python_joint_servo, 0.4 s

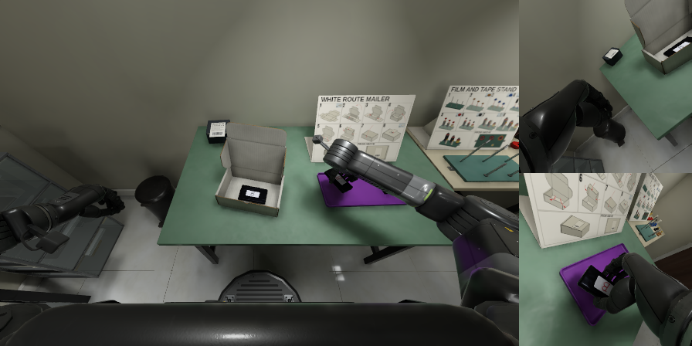R joints 52 47 -65 105 28 -104 106, 471 -306 103, 0 -1 -100, 52 -85 1, 45, tips 16 14 125, 21 74 126, 4 73 126, -12 72 122, -27 69 109. L joints 43 119 -76 137 29 -10 62, 288 399 202, 20 -4 -98, -96 20 -21, 0, tips 15 -44 124, 21 -54 126, 4 -51 125, -12 -51 122, -27 -53 109. Torso joints 358. Base. Head 0 52. Camera 68 1 643, 62 0 -79, 0 -100 0
right.servo_j([0.903, 0.820, -1.137, 1.829, 0.496, -1.808, 1.842])
right.gripper.move(0.045)
right.move_thumb(0.016, 0.014, 0.125)
right.move_index(0.021, 0.074, 0.126)
right.move_middle(0.004, 0.073, 0.126)
right.move_ring(-0.012, 0.072, 0.122)
right.move_little(-0.027, 0.069, 0.109)
left.servo_j([0.742, 2.085, -1.325, 2.395, 0.502, -0.179, 1.075])
left.gripper.move(0.000)
left.move_thumb(0.015, -0.044, 0.124)
left.move_index(0.021, -0.054, 0.126)
left.move_middle(0.004, -0.051, 0.125)
left.move_ring(-0.012, -0.051, 0.122)
left.move_little(-0.027, -0.053, 0.109)
torso.move(0.358)
base.move(0.000, 0.000, 0.000)
head.move(-0.001, 0.900)

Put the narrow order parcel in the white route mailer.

right.servo_j([0.910, 0.753, -1.235, 2.091, 0.462, -1.881, 1.824])
right.gripper.move(0.030)
right.move_thumb(0.016, 0.052, 0.114)
right.move_index(0.020, 0.053, 0.120)
right.move_middle(0.005, 0.061, 0.122)
right.move_ring(-0.013, 0.066, 0.121)
left.servo_j([0.746, 2.082, -1.331, 2.394, 0.499, -0.181, 1.075])
left.move_thumb(0.014, -0.047, 0.123)
left.move_index(0.021, -0.051, 0.124)
left.move_middle(0.004, -0.049, 0.125)
left.move_little(-0.027, -0.054, 0.109)
torso.move(0.359)
head.move(0.001, 0.899)
